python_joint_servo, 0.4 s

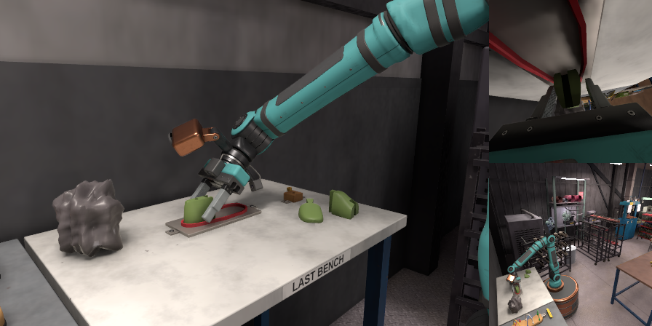R joints -29 -1 123 53 62 -109, 469 409 30, -25 68 -69, -94 -34 1, 56. Camera -236 592 287, 91 -37 -20, -38 -93 -1
arm.servo_j([-0.509, -0.011, 2.140, 0.931, 1.086, -1.894])
arm.gripper.move(0.056)

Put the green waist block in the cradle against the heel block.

arm.servo_j([-0.471, -0.051, 2.122, 0.902, 1.136, -1.853])
